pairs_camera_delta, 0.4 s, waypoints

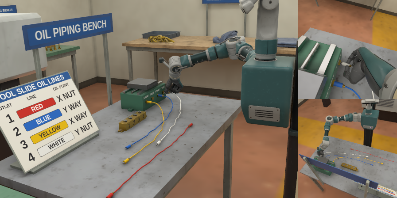R 105 -27 1973, -43 84 32, 57 -2 82, 0, tips 17 36 106, 19 57 108, 6 44 64, -10 43 57, -22 41 51. Base. Camera 619, -5 -95 -31

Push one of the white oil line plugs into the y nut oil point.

position x=-11 y=-1 z=+4 rotation rx=-0.4 ry=-0.2 rz=+0.0 grip=+1 thumb thumb_x=+4 thumb_y=+21 thumb_z=-14 index index_x=+4 index_y=-19 index_z=-13 middle middle_x=+0 middle_y=+1 middle_z=-1 ring ring_x=+1 ring_y=+0 ring_z=+0 little little_x=+1 little_y=+0 little_z=+0 | base forward=+0 left=+0 turn_left=+0.0
